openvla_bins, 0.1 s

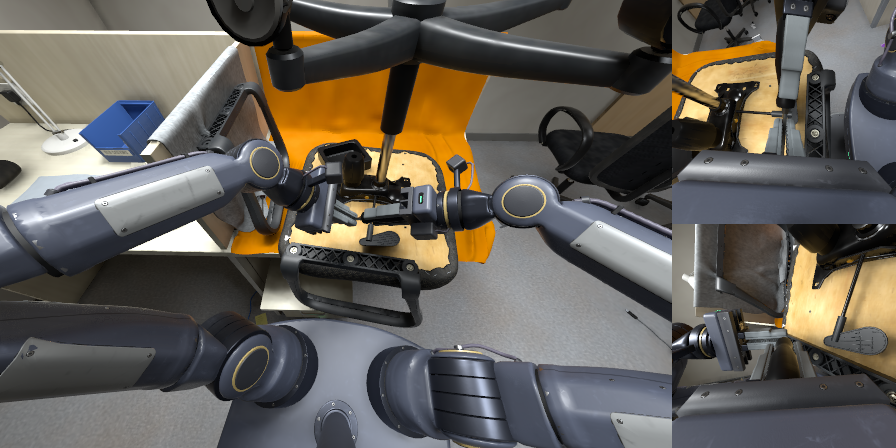R 77 -13 442, -79 7 61, 60 32 73, 27. L 30 -11 472, 67 31 67, -13 94 -31, 6. Base. Head 9 54. Camera 571, 0 -58 -81

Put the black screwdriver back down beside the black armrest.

128 128 128 128 128 128 112 128 128 128 128 128 128 0 128 128 128 128 128
